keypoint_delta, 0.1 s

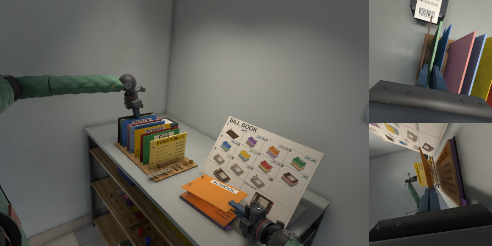R 222 532 635, -51 11 85, 7 99 -9, 1. L -209 455 1181, 24 95 20, 65 0 -76, 14. Base. Camera 605, 4 36 93, 99 -10 0

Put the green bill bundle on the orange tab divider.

R500515500500511500500502500 L500500500 B500500500
